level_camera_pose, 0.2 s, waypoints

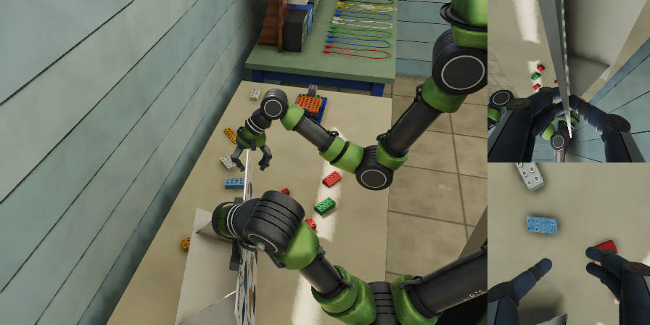R -9 863 930, 0 100 0, 98 0 18, 45, tips 0 -31 145, 12 31 146, -12 31 146. L -28 655 525, 7 82 57, -99 -3 17, 0, tips 0 6 143, 12 -10 146, -12 -7 146. Base. Camera 1724, -3 67 74, 100 4 0
R498716482500600500598500518045t500500500i500500500m500500500 L493664381507582557401497517000t500500500i500500500m500500500 B500500500

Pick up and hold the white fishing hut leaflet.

Rt500501500i500499500 L491664368507582557401497517000t500481489i500515493m500516493
